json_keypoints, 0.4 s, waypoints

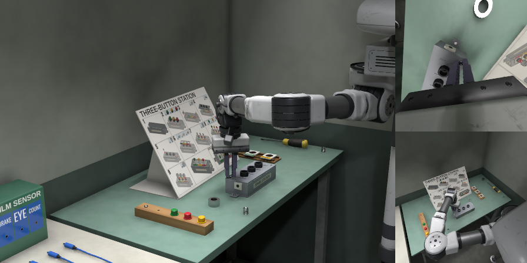R 623 141 66, -1 0 -100, 77 64 -1, 9. Camera -208 1552 675, 54 -80 -28, -83 -56 -1
{"arm": {"points": [623.7, 141.0, 186.1, 611.8, 131.1, 66.1, 634.4, 150.0, 66.0]}}

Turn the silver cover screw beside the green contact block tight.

{"arm": {"points": [623.7, 140.9, 186.1, 614.5, 135.4, 66.1, 631.7, 145.8, 66.0]}}
